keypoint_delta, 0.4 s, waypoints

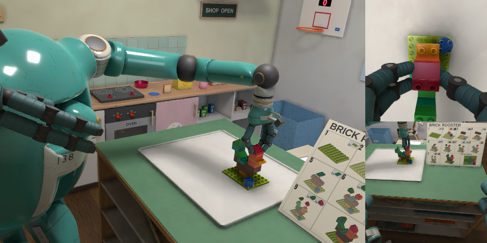R -152 178 424, 69 46 56, 64 -2 -77, 126, tips 0 -75 146, 12 74 147, -12 74 147. L 261 459 950, 4 100 5, -85 6 -52, 26, tips 0 22 144, 12 -22 146, -12 -21 147. Base. Camera 591, 2 38 93, 100 -6 0

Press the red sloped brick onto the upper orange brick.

R500500500500501500500501500 L499485500493501497509499507t500505500i500494500m500494500 B500500500
